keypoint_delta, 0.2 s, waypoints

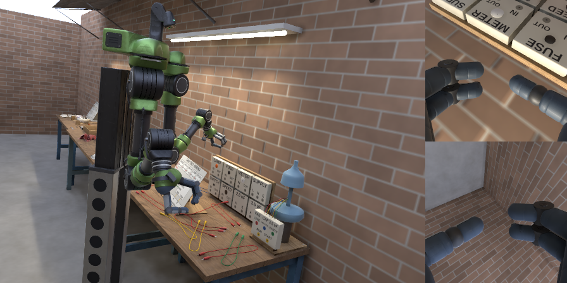R -10 389 924, 75 65 -8, 55 -55 62, 24, tips 0 -21 129, 12 20 130, -12 20 130. L 115 390 1927, 75 66 -9, -39 55 74, 25, tips 0 22 130, 12 -20 130, -12 -20 130. Base. Camera 808, 2 19 98, 99 -13 0

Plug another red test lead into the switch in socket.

R500500499497503498502498503t500500500i500500500m500500500 L500500499502498497498503504t500501501i500499500m500500500 B500502502
